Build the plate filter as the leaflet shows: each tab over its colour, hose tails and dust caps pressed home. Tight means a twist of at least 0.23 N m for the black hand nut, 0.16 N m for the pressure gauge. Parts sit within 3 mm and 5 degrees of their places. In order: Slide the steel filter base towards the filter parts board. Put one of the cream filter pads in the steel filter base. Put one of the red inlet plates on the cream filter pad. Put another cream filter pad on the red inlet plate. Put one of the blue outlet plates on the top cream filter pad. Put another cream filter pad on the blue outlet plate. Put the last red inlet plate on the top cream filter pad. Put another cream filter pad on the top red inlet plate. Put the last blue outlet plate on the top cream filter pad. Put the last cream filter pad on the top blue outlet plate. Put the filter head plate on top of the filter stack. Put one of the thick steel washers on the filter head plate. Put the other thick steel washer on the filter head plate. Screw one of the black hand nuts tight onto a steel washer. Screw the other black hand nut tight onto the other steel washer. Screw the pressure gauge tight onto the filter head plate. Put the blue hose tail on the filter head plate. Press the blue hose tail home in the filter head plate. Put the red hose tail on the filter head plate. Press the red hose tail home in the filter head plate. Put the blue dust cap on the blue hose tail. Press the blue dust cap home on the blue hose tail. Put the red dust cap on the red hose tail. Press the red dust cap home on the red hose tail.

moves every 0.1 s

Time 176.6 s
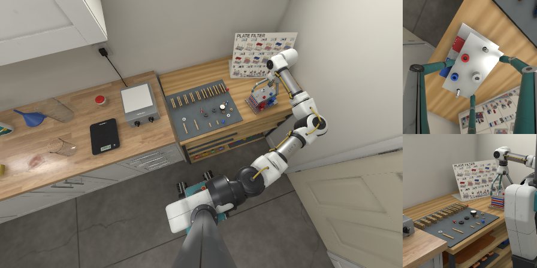C569 R604720409500600501454500589130t500452699i567549698m433549698e615656317

R499500498t500494501i498493501m502493501
Rt500483503i502496502m497496502
Rt500474503i509499502m491499502
Rt500464500i514502502m486502502
Rt500470497i513501500m488501500
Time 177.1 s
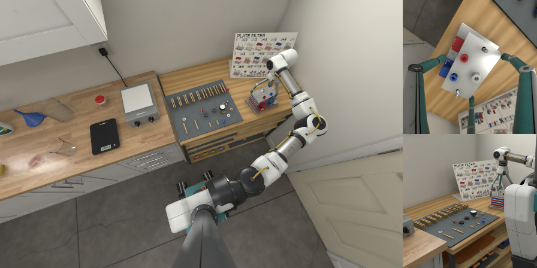C569 R604721409500600501454499589161t500421702i576549699m424550700e615656316

Ri507499500m493498500
Rt500494499i503498500m497497500
Ri502498500m498497500
Rm499497500
R499498499
